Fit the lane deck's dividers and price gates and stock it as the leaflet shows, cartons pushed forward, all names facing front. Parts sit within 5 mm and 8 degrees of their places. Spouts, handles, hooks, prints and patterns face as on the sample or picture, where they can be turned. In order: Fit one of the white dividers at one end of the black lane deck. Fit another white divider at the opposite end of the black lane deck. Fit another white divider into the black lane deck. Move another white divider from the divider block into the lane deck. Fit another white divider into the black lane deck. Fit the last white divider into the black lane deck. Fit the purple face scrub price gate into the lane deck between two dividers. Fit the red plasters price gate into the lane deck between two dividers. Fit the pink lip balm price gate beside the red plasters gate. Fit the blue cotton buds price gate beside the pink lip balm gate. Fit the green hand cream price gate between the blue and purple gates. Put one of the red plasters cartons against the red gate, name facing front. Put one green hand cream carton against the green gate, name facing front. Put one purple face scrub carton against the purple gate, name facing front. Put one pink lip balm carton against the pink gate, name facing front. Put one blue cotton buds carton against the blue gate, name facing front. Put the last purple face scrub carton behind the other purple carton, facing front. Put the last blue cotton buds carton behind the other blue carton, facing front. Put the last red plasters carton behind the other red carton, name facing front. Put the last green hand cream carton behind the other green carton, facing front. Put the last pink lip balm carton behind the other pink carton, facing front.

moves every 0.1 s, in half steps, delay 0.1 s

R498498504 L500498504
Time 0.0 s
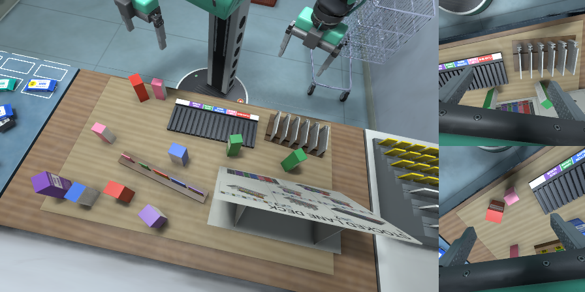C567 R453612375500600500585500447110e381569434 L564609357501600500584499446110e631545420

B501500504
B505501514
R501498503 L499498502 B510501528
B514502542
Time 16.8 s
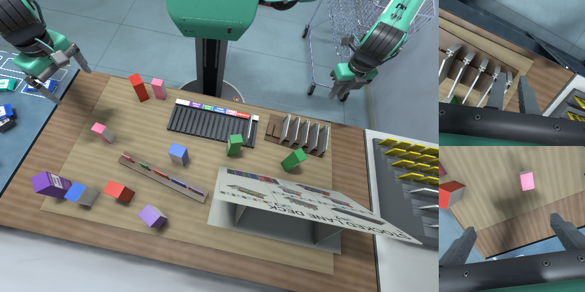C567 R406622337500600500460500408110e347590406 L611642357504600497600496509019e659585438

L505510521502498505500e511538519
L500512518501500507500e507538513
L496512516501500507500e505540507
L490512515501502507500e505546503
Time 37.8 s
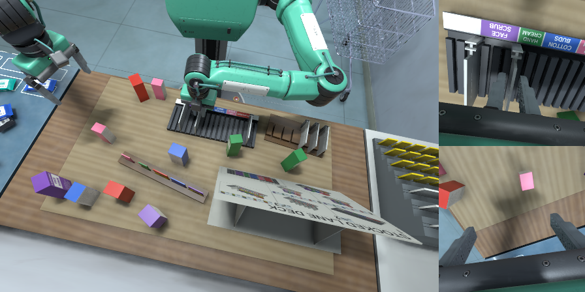C567 R406622337500600500460500408110e347590406 L492665346500600500598500482019e584617348

L506444501
L521460499
L545482496500502500500
L581494492e572492521
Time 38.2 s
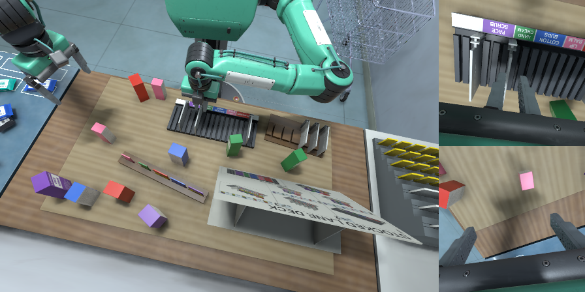C567 R405622337500600500460500408110e347590406 L497657345500600500598500482019e588613348

L609498489500504500500
L624498487500504500500
L625500488500504500500
L628500487500504500500
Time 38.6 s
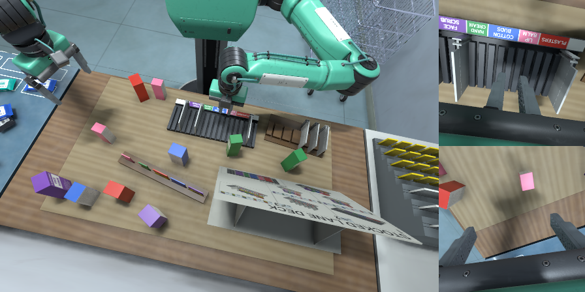C567 R406622337500600500460500408110e347590406 L522657343500600500598500479019e612613358

L631498486501506498500e608496574
L629498485e599492578
L628498487499504497500e587492581
L629500485498504499500
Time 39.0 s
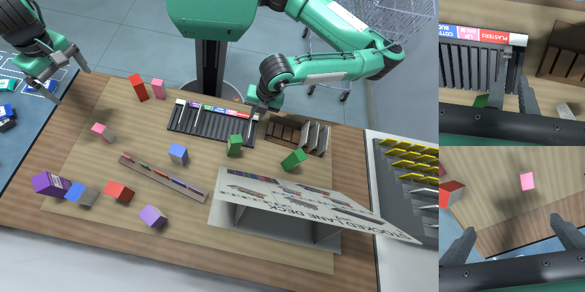C567 R406622337500600500460500408110e347590406 L550657340500600500597500475019e634612376

L629502485500504500500
L629502485501504498500
L626502486501504498500
L609502489498504499500
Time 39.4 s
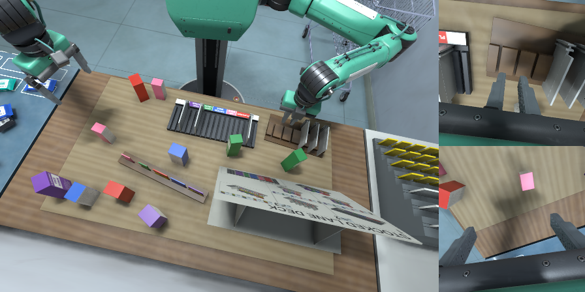C567 R406622337500600500460500408110e347589406 L578658336500600500596500472019e649612395

L593502489498504499500
L562502494
L530500498e508494515
L509498500e503492504
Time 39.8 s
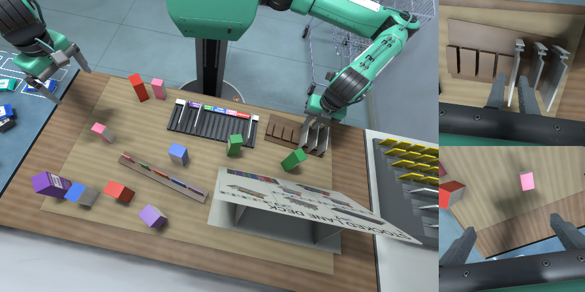C567 R406622337500600500460500408110e347589406 L593658335500600500596500470019e653611404

L502498501
hold
hold
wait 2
L496498503
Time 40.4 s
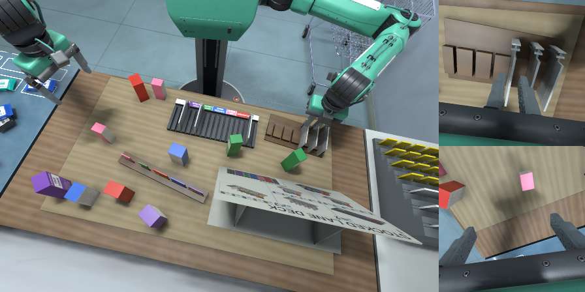C567 R406622337500600500460500408110e347589406 L593658335501600500596499471019e653610405

hold
L496498503
hold
hold
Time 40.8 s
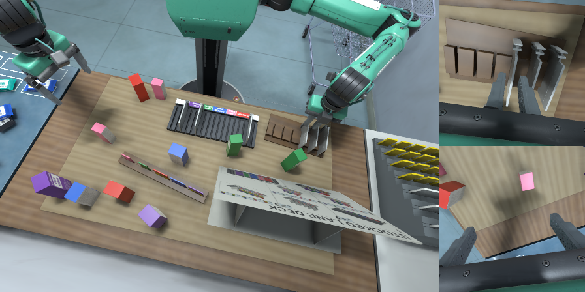C567 R406622337500600500460500408110e347589406 L592658335501600500596499470019e653610404

hold
L504510502
L505526503
L504544502
L501552503
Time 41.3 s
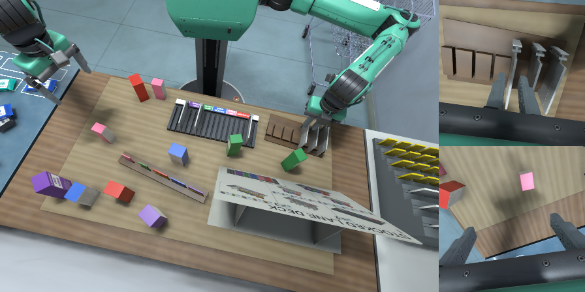C567 R406622337500600500460500408110e347589406 L593662335501600500596499471019e653612405

L499534502
L499510502
L499498502500498500500
L501498503500498500481
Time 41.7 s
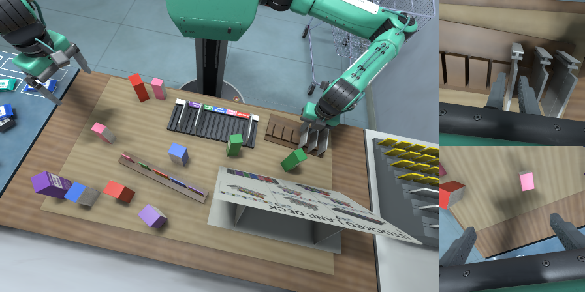C567 R406622337500600500460500408110e347589406 L593669335501600500596499471019e653613405

L501498503500500500500
hold
L499498502
hold
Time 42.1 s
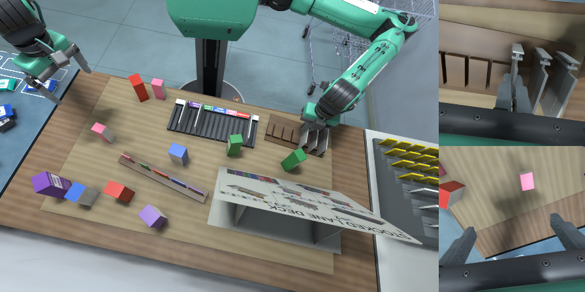C567 R406622337500600500460500408110e347589406 L593669335501600500596499471003e653613405

hold
L499486502
L499472502
L496444503
L487420504
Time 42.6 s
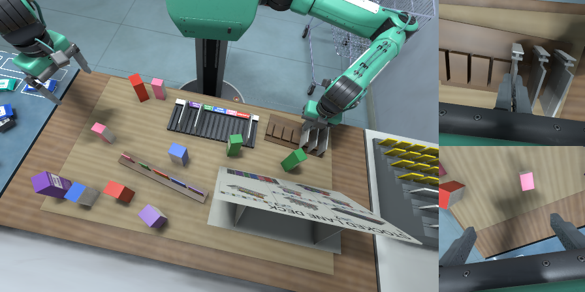C567 R406622337500600500460500408110e347589406 L593662335501600500596499471003e653612405

L458420508
L426440509500498500500e474482446
L397464512500496500500e462484429
L379486517500496500500
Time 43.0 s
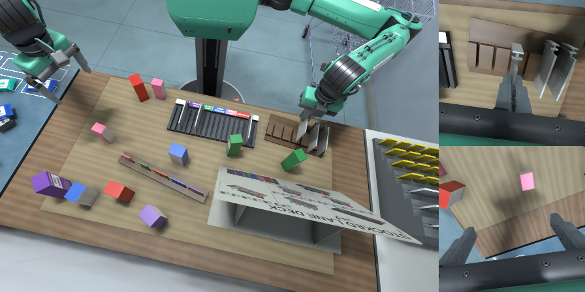C567 R406622337500600500460500408110e347589406 L578649336501600500596499473003e648608394

L375496517500496500500
L375496517500494500500
L375498517
L375500517499496502500e416496414
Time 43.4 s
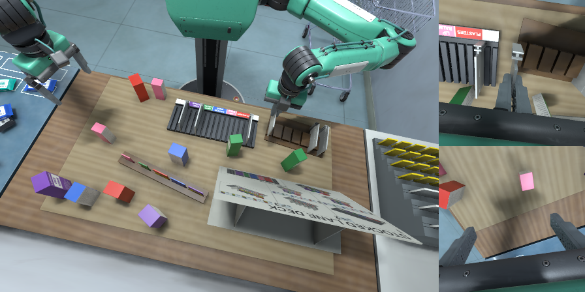C567 R406622337500600500460500408110e347589406 L550649339502600500597498476003e633608374

L375500517501496503500
L375504519501496503500
L376522517499496502500
L382542516499496502500
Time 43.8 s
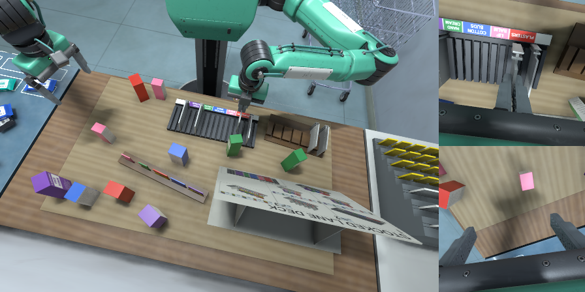C567 R406622337500600500460500408110e347590406 L522651342501600500598499479003e611609358

L394554513499496502500
L410556512
L444540507499498502500
L475522505
